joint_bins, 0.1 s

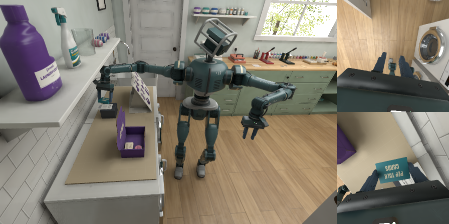R joints 98 111 -88 76 94 -82 -27, 254 -722 1042, 31 -4 -95, -14 -99 -1, 79. L joints 96 49 -93 101 89 -86 52, 493 226 1031, 11 -1 -99, 0 -100 1, 36. Torso joints 435. Base. Camera 1279 -171 1671, -83 -7 -55, -11 99 4

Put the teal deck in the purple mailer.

127 128 128 131 127 128 133 170 128 128 128 128 128 128 128 83 128 128 128 128
